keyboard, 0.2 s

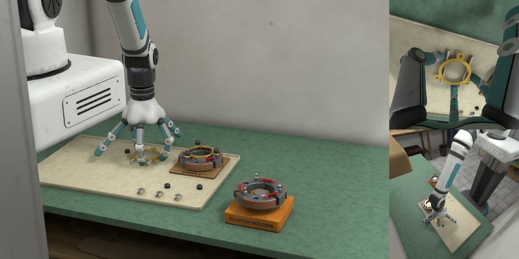R -138 649 1499, 0 100 0, 49 0 -87, 75, tips 0 -46 146, 113 -36 129, 27 37 146, -27 37 146, -113 -36 129. Base. Camera 667, -1 37 93, 100 2 0

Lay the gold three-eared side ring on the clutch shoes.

> f1 w1 x9 thumb 0 1 -1 middle 0 0 -1 ring 1 -1 -2
